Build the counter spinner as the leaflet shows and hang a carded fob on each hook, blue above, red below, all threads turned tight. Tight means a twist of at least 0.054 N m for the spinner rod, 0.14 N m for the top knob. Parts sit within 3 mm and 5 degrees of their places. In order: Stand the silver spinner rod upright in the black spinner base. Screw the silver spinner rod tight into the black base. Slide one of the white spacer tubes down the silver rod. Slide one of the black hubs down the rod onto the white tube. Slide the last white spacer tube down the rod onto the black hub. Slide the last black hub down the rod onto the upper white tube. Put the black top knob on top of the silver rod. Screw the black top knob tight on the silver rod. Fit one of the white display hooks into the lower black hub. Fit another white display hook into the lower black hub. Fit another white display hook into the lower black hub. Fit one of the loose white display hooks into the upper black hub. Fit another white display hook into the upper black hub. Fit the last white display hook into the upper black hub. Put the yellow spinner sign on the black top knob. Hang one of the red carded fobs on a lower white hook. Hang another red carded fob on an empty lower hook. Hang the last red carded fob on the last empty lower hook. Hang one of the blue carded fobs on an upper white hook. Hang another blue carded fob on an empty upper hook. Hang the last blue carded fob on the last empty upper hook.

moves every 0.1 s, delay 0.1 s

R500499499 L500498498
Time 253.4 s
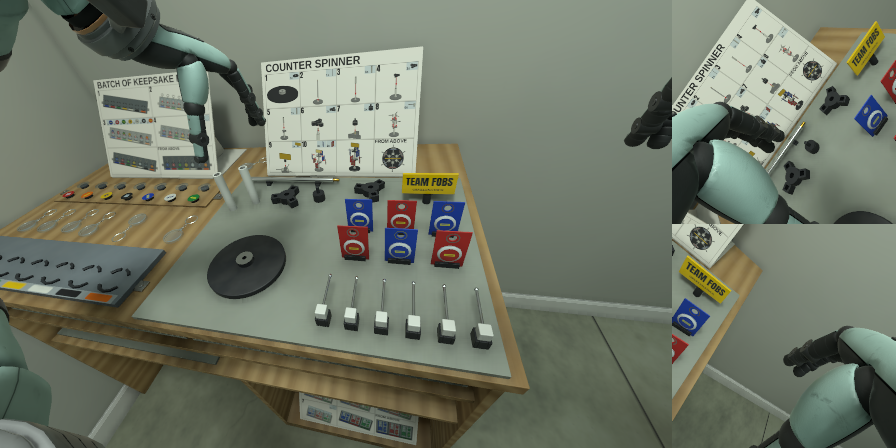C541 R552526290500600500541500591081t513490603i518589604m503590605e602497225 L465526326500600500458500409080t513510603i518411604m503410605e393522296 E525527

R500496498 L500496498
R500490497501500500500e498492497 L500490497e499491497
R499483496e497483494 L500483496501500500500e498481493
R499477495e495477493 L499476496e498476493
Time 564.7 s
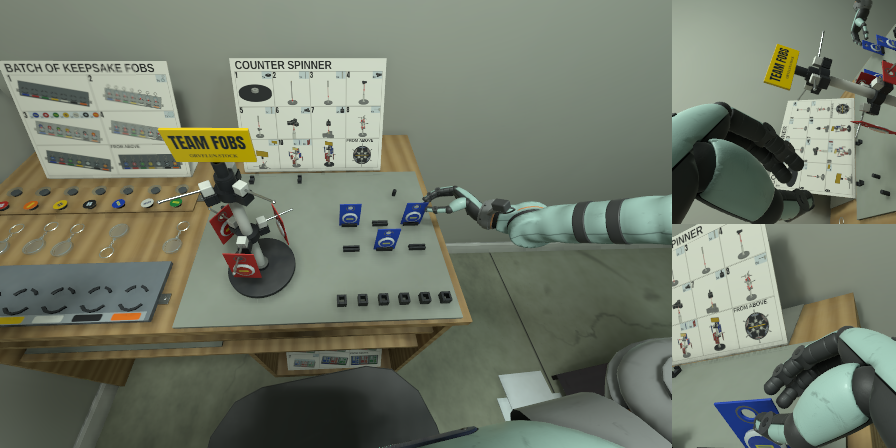C552 R556615356409541506508503600013t513526604i520552605m505552605e620546288 L396559289510580559421543455014t512474605i520447606m506447605e375586207 E490548

hold
hold
hold
hold
R499499500
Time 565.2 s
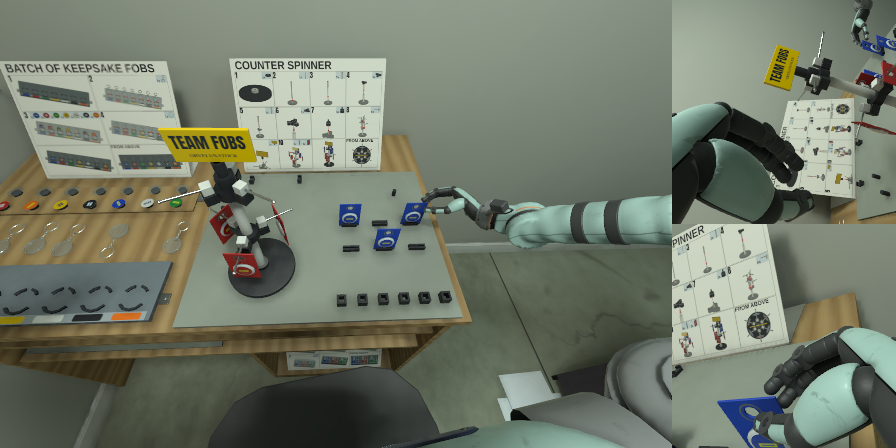C552 R556615356409541506508503600013t513526604i520552605m505552605e620546288 L396559289510580559421543455014t512474605i520447606m506447605e375586208 E490548

hold
hold
R500498499
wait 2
R500499499t500504500i500496500m500495500
hold
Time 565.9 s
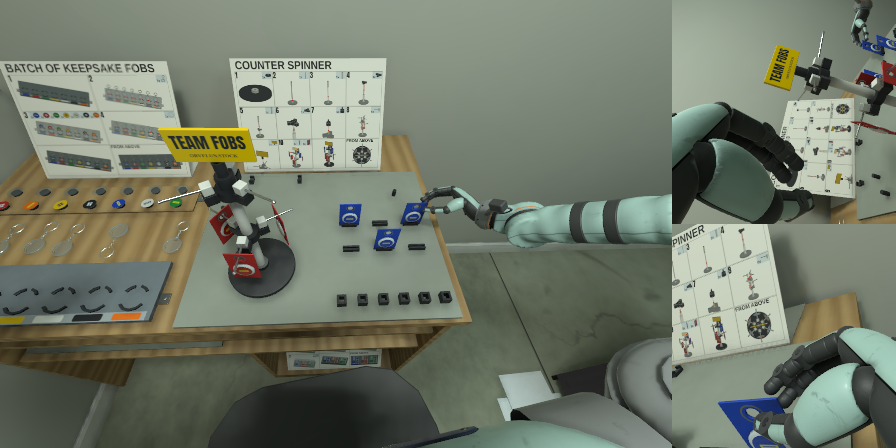C552 R555615356409541506508503600013t513526604i520552605m505552605e620546288 L396559289510580559421543455014t512474605i520447606m506447605e375586207 E490548

Rt500504500m500495500
Rt500504500i500496500m500495499
Rt500504500i500496500m500495499
Rt500504500i500496500m500495500
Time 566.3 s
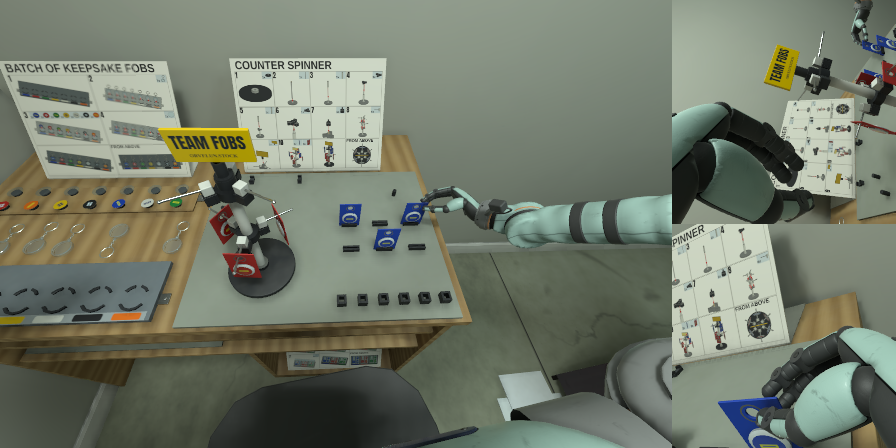C552 R555616356409541506508503600003t513531604i520547605m505546605e620546288 L396559289510580559421543455014t512474605i520447606m506447605e375586207 E490548

Rt500499500i500496500m500501500
Rt500503499i499500500m500499499
Rt500508497i499498499m500497498
Rt501513495i498496498m500494497
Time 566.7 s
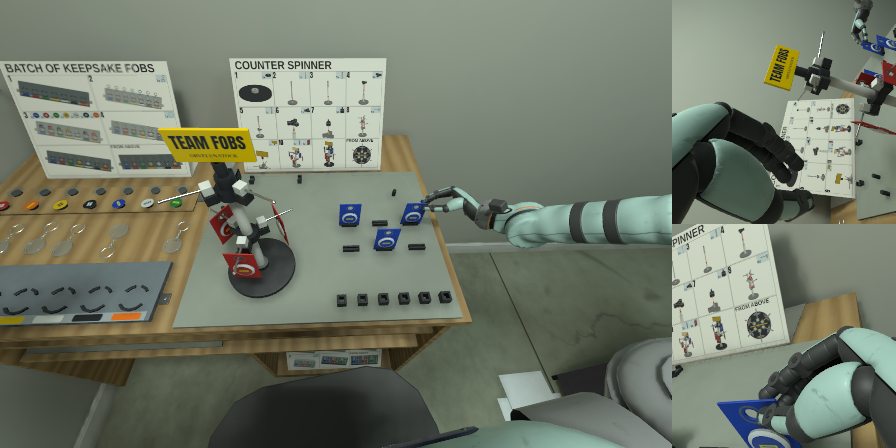C552 R555616356409541506508503600000t513532604i520544605m505545605e620546288 L396559289510580559421543455014t512474605i520447606m506447605e375586207 E490548

R499493499i499495498m500493497
R498484498500499500500t501511496
R491474494500495500500i499495498
R478468487500490500500m499493496
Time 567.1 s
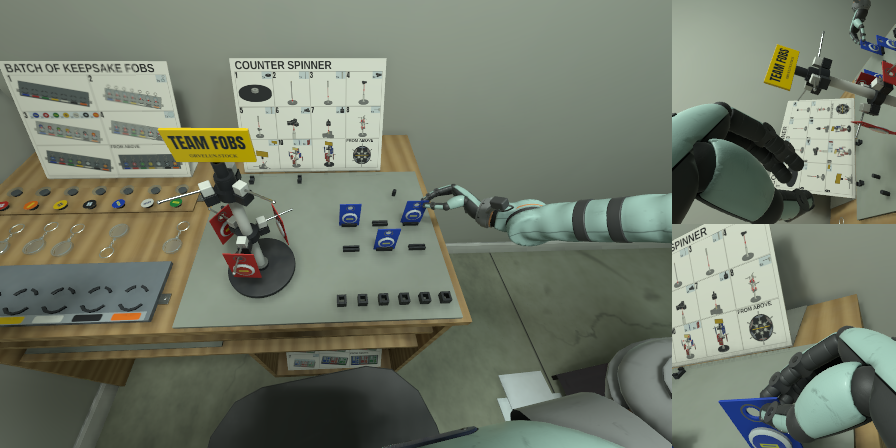C552 R554611356409541505506503600000t513534604i520544605m506544605e621542286 L396559289510580559421542455014t512474605i520447606m506447605e375586207 E490548

R467465482500486500500
R461463479500483501500
R458464477500482501500
R456466476500481500500
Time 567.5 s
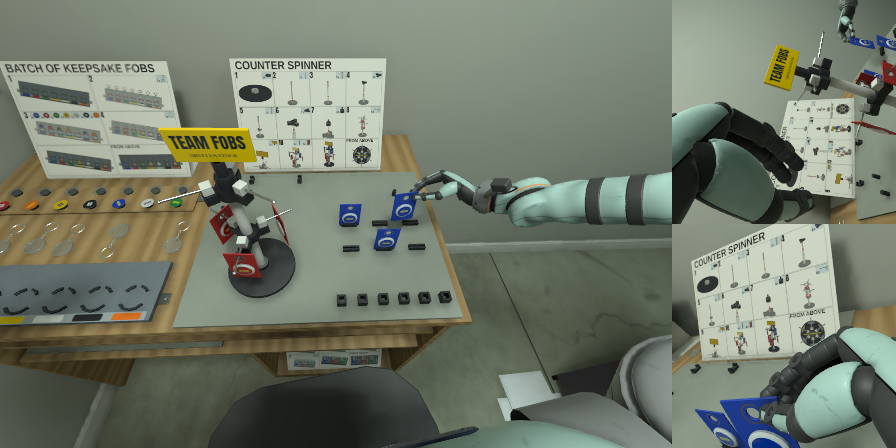C552 R539596348410541485485502599000t513534604i519544605m506543604e619534287 L396559289510580559421542455014t512474605i520447606m506447605e375586208 E490548

R455467476500480500500
R455468476500480500500
R455469476500480500500
R454469475499480500500
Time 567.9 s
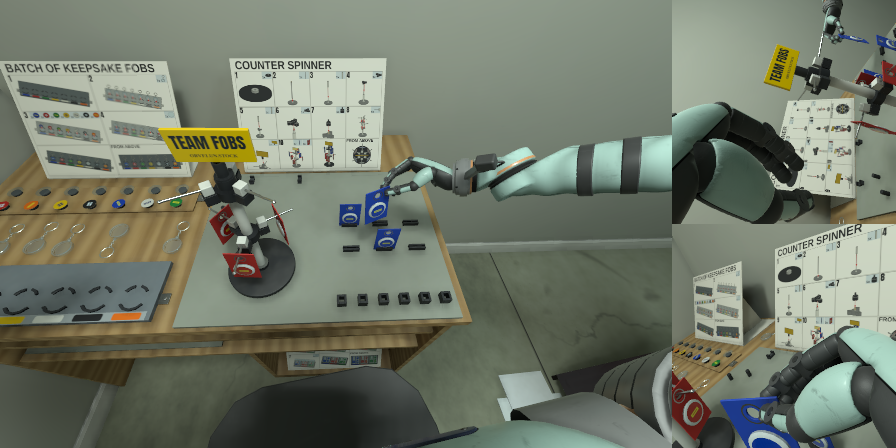C552 R520583337418541460457502590000t513534604i519544605m506543604e612526294 L396559289510580559421542455014t512474605i520447606m506447605e375586207 E490548

R454469475500480500500e468476523
R454470475500480500500
R455473476500481500500
R456477476500482501500
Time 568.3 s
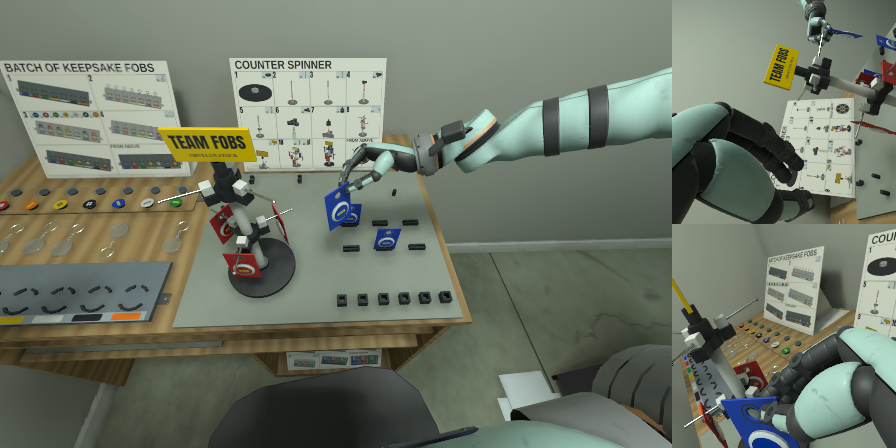C552 R500570325434541437432503573000t513534604i519544605m506543604e597516304 L396558289510580559421542455014t512474605i520447606m506447605e375586207 E490548

R462483479500484501500
R472489483500488500500
R484494489500493500500
R495496495500497501500
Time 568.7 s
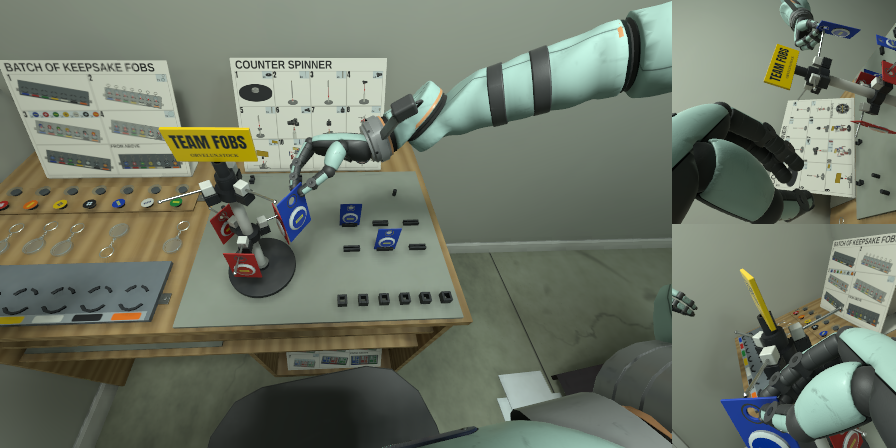C552 R485564317449541424418504557000t513534604i519544605m506543604e585512310 L396559289510580559421543455014t512474605i520447606m506447605e376586207 E490548

hold
hold
hold
hold
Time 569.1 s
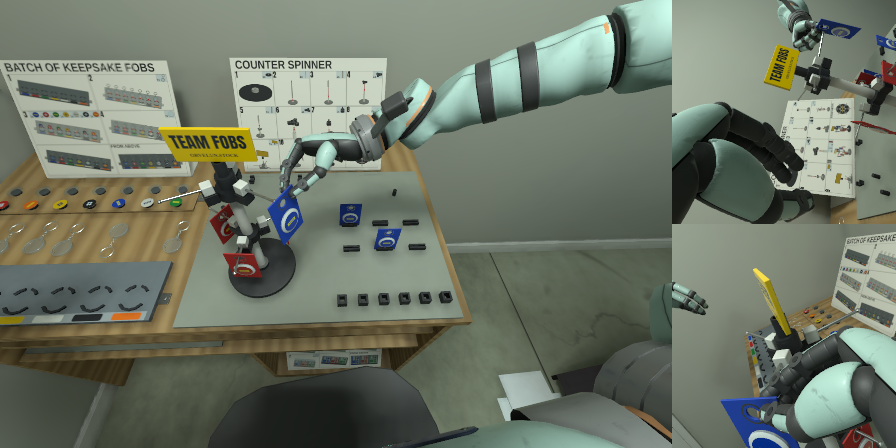C552 R485564316450541424417503556000t513534604i519544605m506543604e584513310 L396558289510580559421543455014t512474605i520447606m506447605e375586207 E490548

hold
hold
R502499499
hold
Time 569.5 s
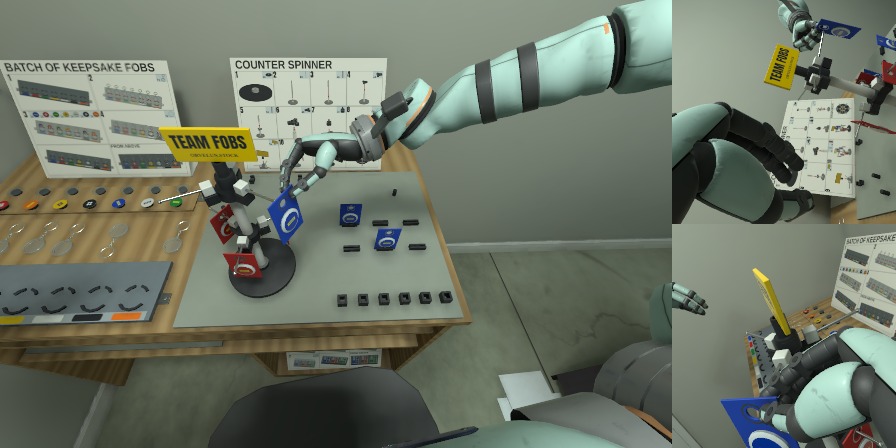C552 R485564316450541424417503556000t513534604i519544605m506543604e585513310 L396559289510580559421543455014t512474605i520447606m506447605e376586207 E490548

hold
hold
R496500501502499506500
R491501504504498511500
R486502508502499509500
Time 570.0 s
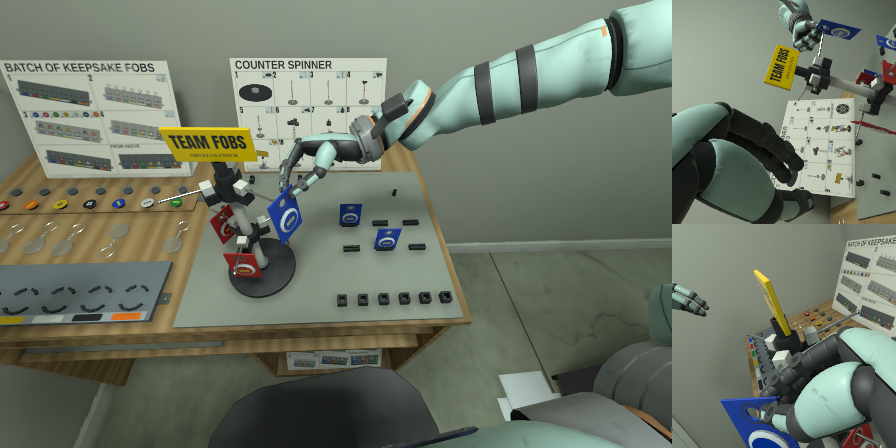C552 R483564317448539424417497555000t513534604i519544605m506543604e585518312 L396559289510580559421543455014t512474605i520447606m506447605e375586208 E490548

R482502510
R485504508500499500500
R490505505500497499500
R496503502500498500500
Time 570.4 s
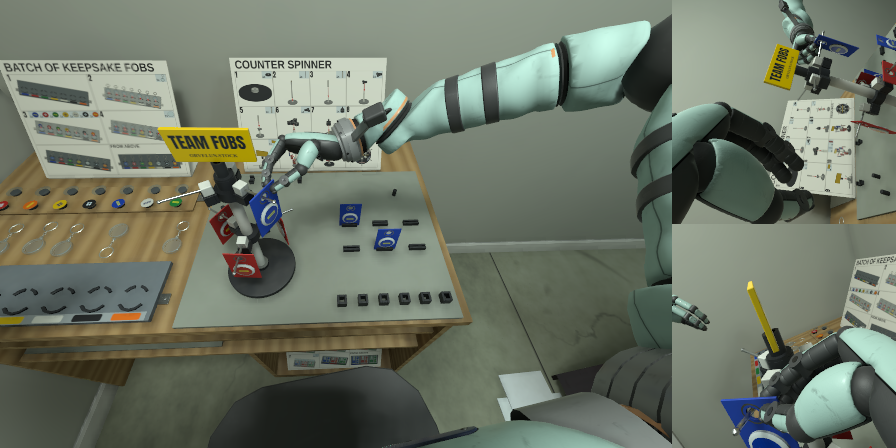C552 R476566321449538423415493553000t513534604i519544605m506543604e577521316 L396559289510580559421543455014t512474605i520447606m506447605e376586207 E490548

hold
hold
hold
hold
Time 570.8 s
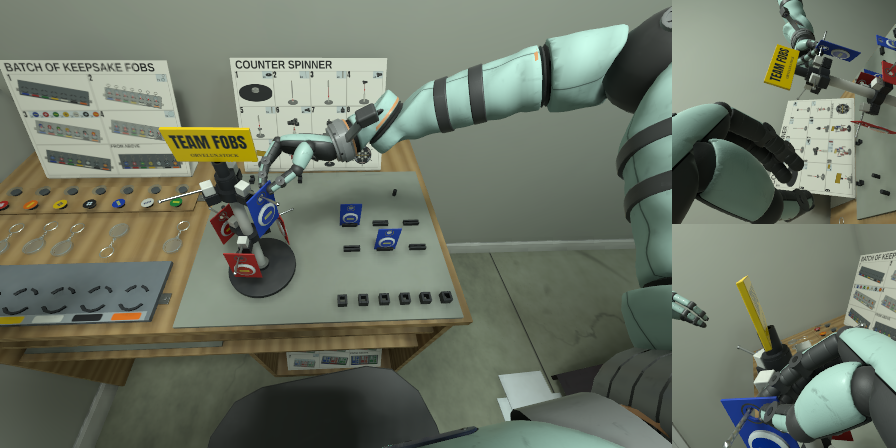C552 R476567321449538422415492552000t513534604i519544605m506543604e577522316 L396558289510580559421543455014t512474605i520447606m506447605e375586207 E490548

Rt501509497i499497498m499496498
Rt500503499i500499499m500499499
Rt500499500i500501500m500501500
Ri500501500m500501500
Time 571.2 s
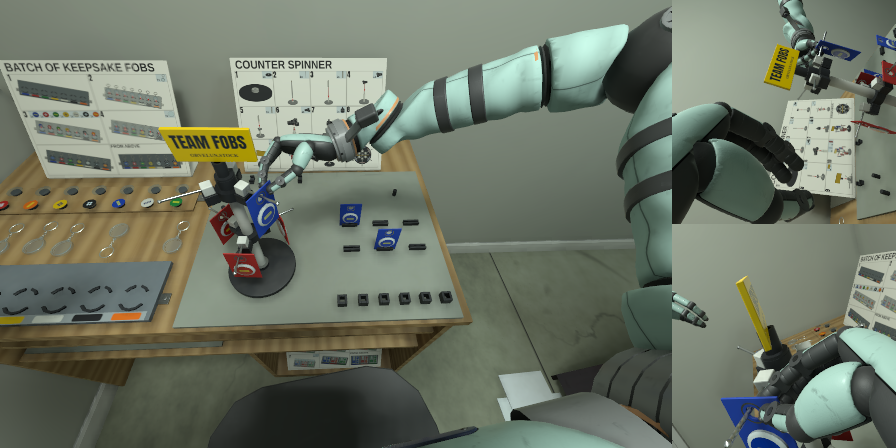C552 R476567321449538422415492552000t513533604i520545605m506544605e577522316 L396559289510580559421543455014t512474605i520447606m506447605e376586207 E490548

Rt500498500i500502500m500502500
Rt500498500i500502500m500502500
Rt500494500i500505500m500506500
Rt500495500i500505500m500506500
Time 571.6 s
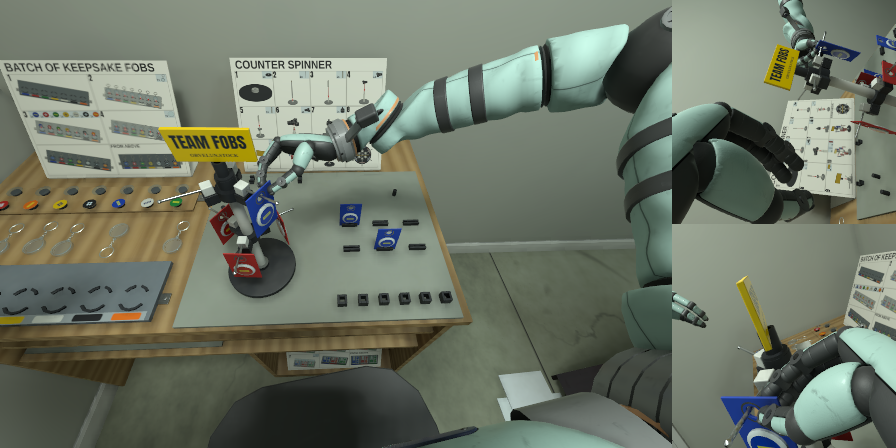C552 R476567321449538422415492552003t513531604i520547605m506546605e577522316 L396559289510580559421543455014t512474605i520447606m506447605e375586207 E490548

hold
Ri500503501
Rm499501501
hold
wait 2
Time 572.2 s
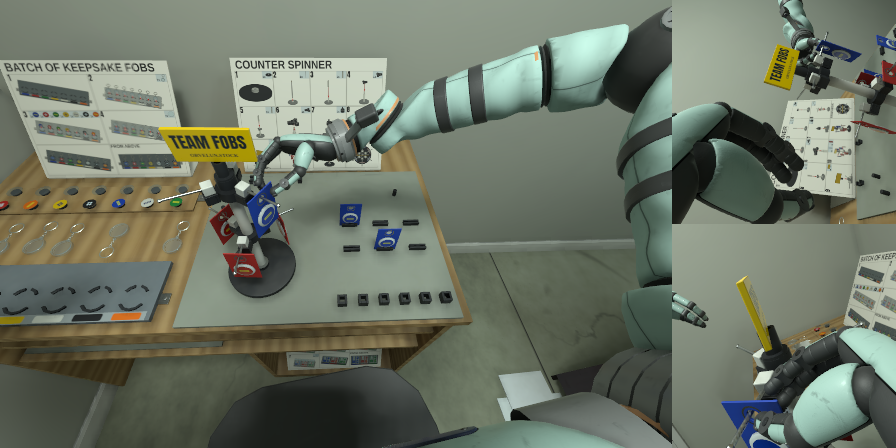C552 R476567321449538422415492552013t513527604i520553606m505552606e577522316 L396559289510580559421543455014t512474605i520447606m506447605e375586207 E490548

R502497501
R506493508
R511490516502498500500
R515496518509492497500
R516505516517485494500
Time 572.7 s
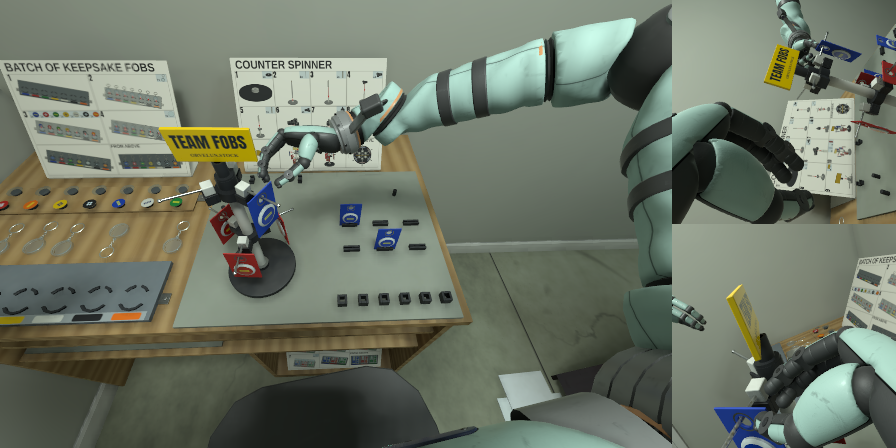C552 R479565326452540422413491549013t513527604i520553606m505552606e576519316 L396559289510580559421543455014t512474605i520447606m506447605e375586207 E490548

R516511512521480493500
R515513510523479494500
R515514509524479496500
R516514509524478498500
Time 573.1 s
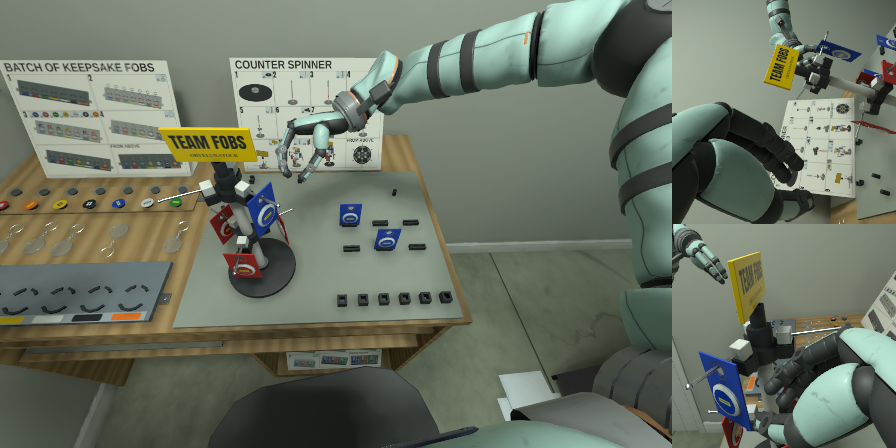C552 R486571332478568430402489519013t513526604i520553606m505552606e569518317 L396559289510580559421543455014t512474605i520447606m506447605e376586207 E490548

R517515508524478499500
R517515508524478501500
R517515508524477504500
R517515508522477506500
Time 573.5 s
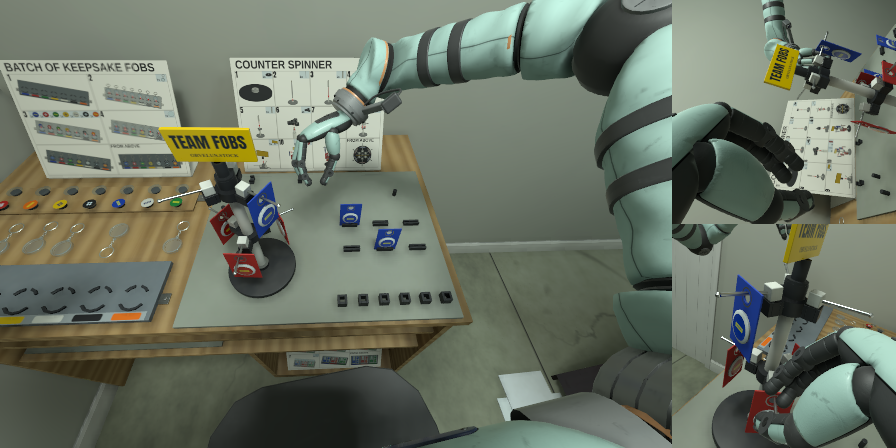C552 R494579337498589455403488481013t513526604i520553606m505552606e567518318 L396559289510580559421543455014t512474605i520447606m506447605e376586207 E490548

R518516508521477508500
R519517508521477510500
R520516508519477511500
R520516508518477513500e511510501
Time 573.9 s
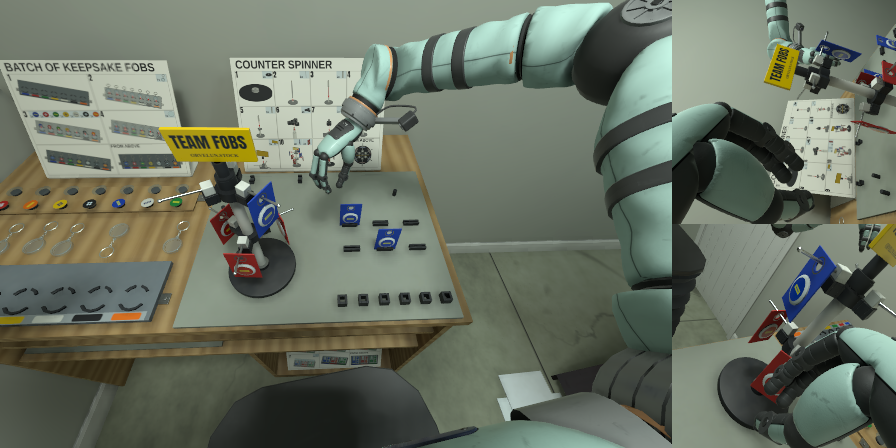C552 R501587342495599485418487445013t513526604i520553606m505552606e571522318 L396559289510580559421543455014t512474605i520447606m506447605e376586207 E490548

R520517509516477515500
R520518509515476516500
R521518510513476517500
R521518510511476518500
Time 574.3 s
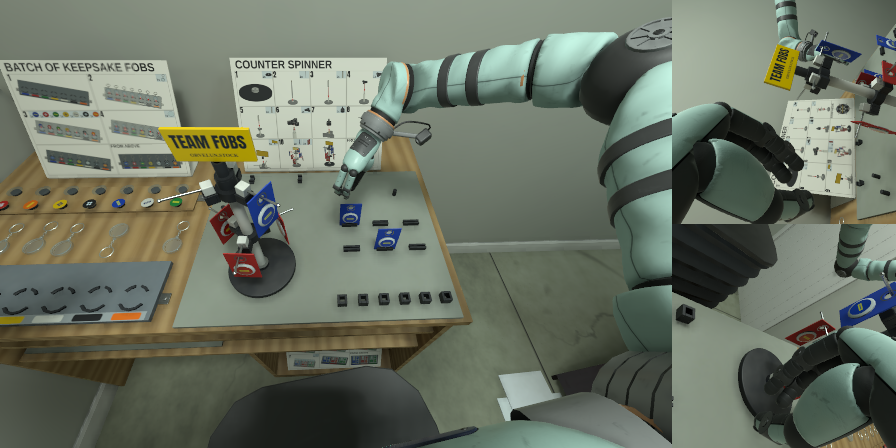C552 R509595347474596503446488417013t513526604i520553606m505552606e577530318 L396558289510580559421543455014t512474605i520447606m506447605e375586207 E490548

R521518511508476520500
R520519511506476520500
R519520512505476520500
R517520512504478519500
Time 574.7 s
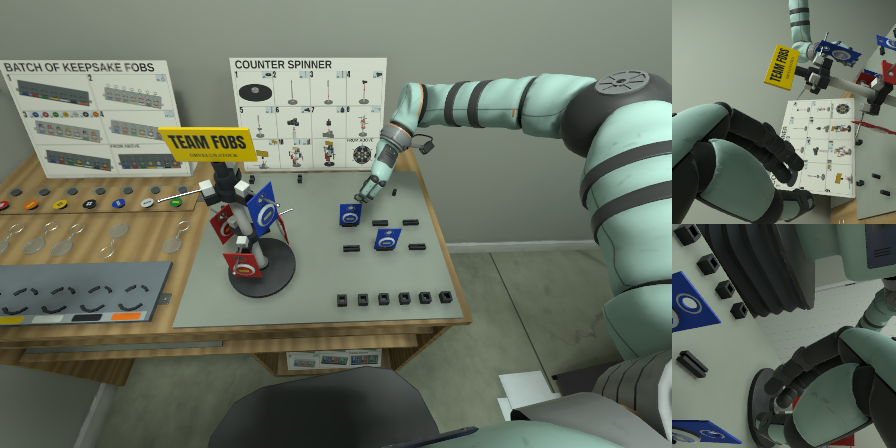C552 R517603352446584498484487402013t513526604i520553606m505552606e576543320 L396558289510580559421543455014t512474605i520447606m506447605e375586207 E490548

R506521507502485513500
R494520501501493506500
R489516499
R490511498
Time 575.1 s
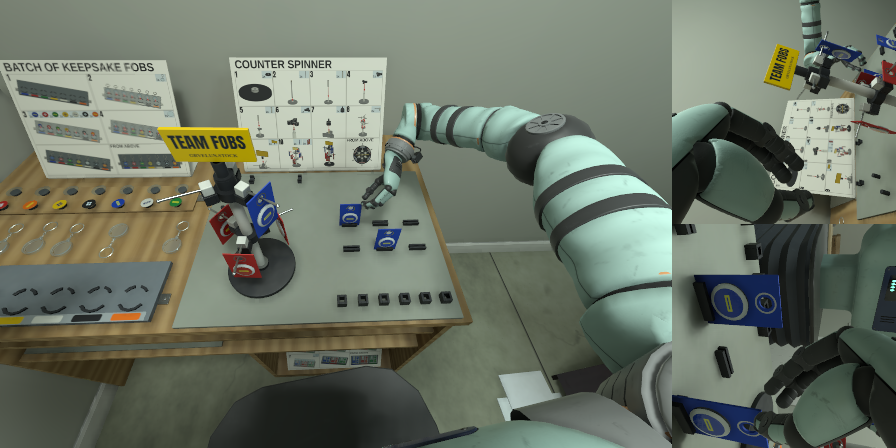C552 R518612355434574488504488401013t513526604i520553606m505552606e567553322 L396558289510580559421542455014t512474605i520447606m506447605e375586207 E490548

R495506498
R499501499
hold
hold
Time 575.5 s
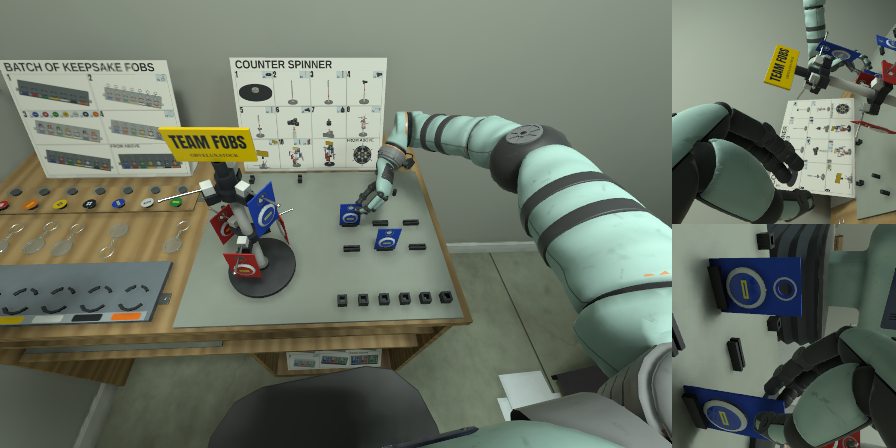C552 R515615355434574489504489401013t513526604i520553606m505552606e565555322 L396558289510580559421543455014t512474605i520447606m506447605e375586207 E490548

Rt500501501i500496500m500497500
Rt500504501i500494500m500494500
Ri500494500
Rt500506500i500494500m500494500
Rt500506500i500494500m500494500
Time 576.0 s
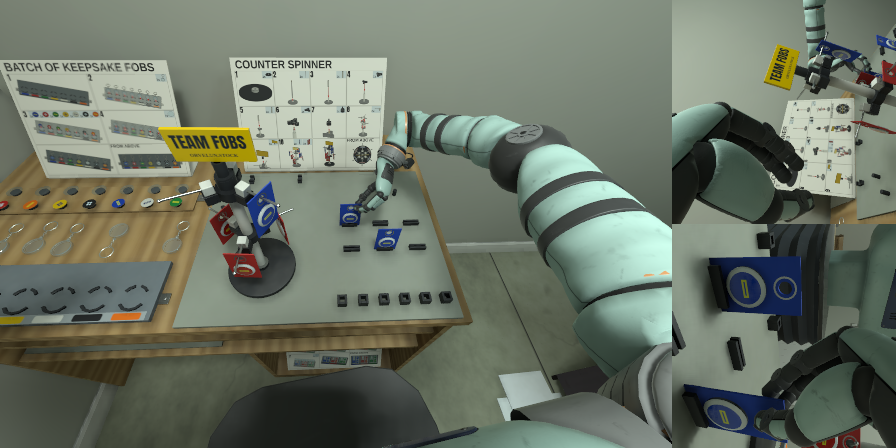C552 R515615355434574489504489401005t513530605i520547606m505547606e565554322 L396558289510580559421543455014t512474605i520447606m506447605e375586207 E490548

Rt499506499
R501497499t500503499i500497499m500498499
R499489498t501508497i499496498m500497497
R495479498500500501500t501513494i498494497m499494495
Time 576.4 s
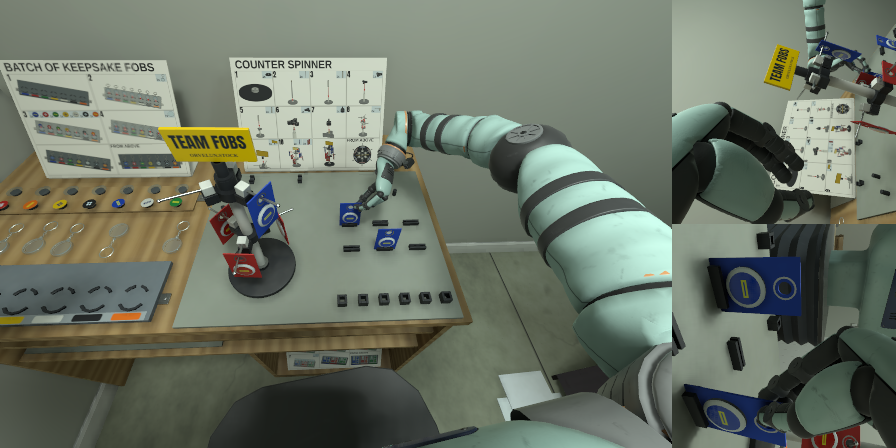C552 R515614355434574489504489401000t513532605i520543606m505544606e566553322 L396558289510580559421543455014t512474605i520447606m506447605e375586207 E490548

R480471496t501514494
R465467493t501514495i498493498m499493497
R457463492i499493497
R456460491
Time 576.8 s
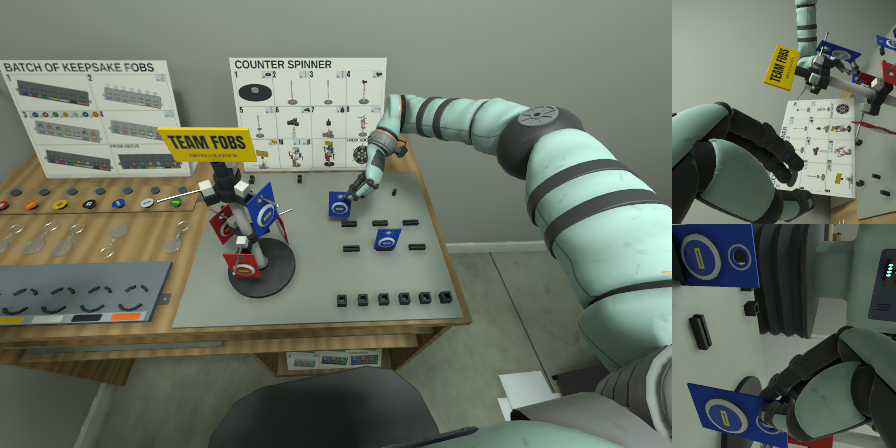C552 R504602354433574489504489401000t513534604i519544606m504543605e562546323 L396558289510580559421543455014t512474605i520447606m506447605e375586207 E490548

R457458491e476478501
R459456491
R463454493
R465452496
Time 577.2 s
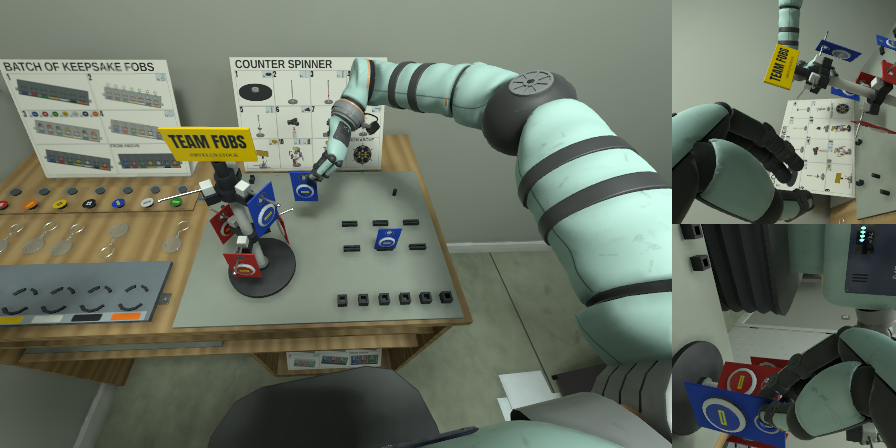C552 R485583350434574489504489401000t513534604i521543605m504543605e552536322 L396558289510580559421543455014t512474605i520447606m506447605e376586207 E490548

R467457501
R468463505
R471472501
R475483494
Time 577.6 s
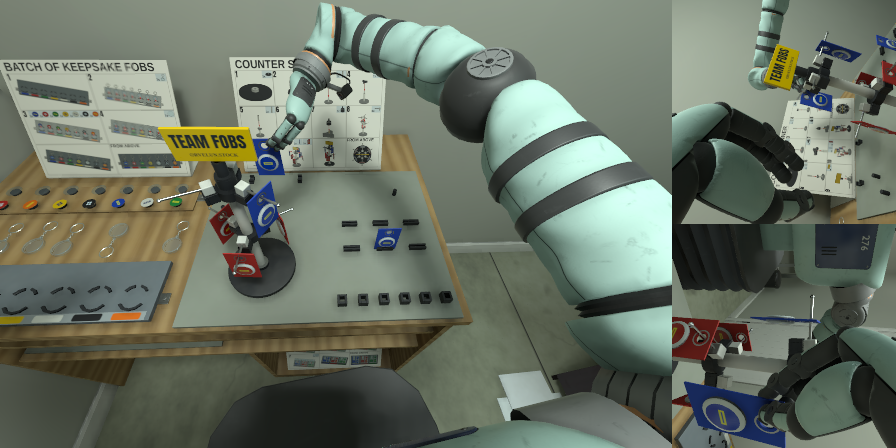C552 R470566351434574489504489401000t513534604i521543605m504543605e531534318 L396558289510580559421542455014t512474605i520447606m506447605e375586207 E490548

R484492493
R495496496
hold
hold
